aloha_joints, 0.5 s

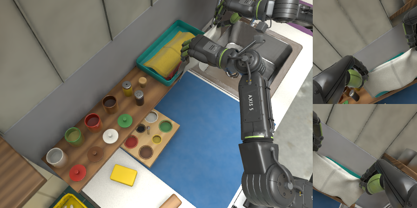R joints 105 24 -70 78 49 -73 53, 665 -85 422, 47 10 -88, 88 1 48, 0, tips 16 32 125, 21 46 124, 3 47 125, -13 47 122, -28 49 109. L joints 123 28 -99 82 64 -60 64, 654 98 423, 48 -9 -87, -88 0 -48, 0, tips 16 -45 122, 20 -59 125, 4 -57 125, -13 -52 122, -27 -54 109. Torso joints 476. Base. Camera 428 584 1038, 29 -38 -88, -79 -61 0
[2.150, 0.492, -1.719, 1.427, 1.124, -1.047, 1.125, 0.00, 0.016, -0.045, 0.122, 0.020, -0.059, 0.125, 0.004, -0.057, 0.125, -0.013, -0.052, 0.122, -0.027, -0.054, 0.109, 1.830, 0.416, -1.221, 1.355, 0.861, -1.275, 0.925, 0.00, 0.016, 0.032, 0.125, 0.021, 0.046, 0.124, 0.003, 0.047, 0.125, -0.013, 0.047, 0.122, -0.028, 0.049, 0.109, 0.476, 0.000, 0.000, 0.000]

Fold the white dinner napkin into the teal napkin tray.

[2.149, 0.485, -1.716, 1.412, 1.124, -1.045, 1.118, 0.00, 0.018, -0.062, 0.114, 0.020, -0.044, 0.120, 0.005, -0.051, 0.123, -0.013, -0.052, 0.121, -0.028, -0.055, 0.109, 1.831, 0.413, -1.219, 1.350, 0.853, -1.268, 0.925, 0.00, 0.018, 0.060, 0.114, 0.020, 0.034, 0.118, 0.005, 0.040, 0.122, -0.013, 0.047, 0.122, -0.028, 0.050, 0.109, 0.476, 0.000, 0.000, 0.000]
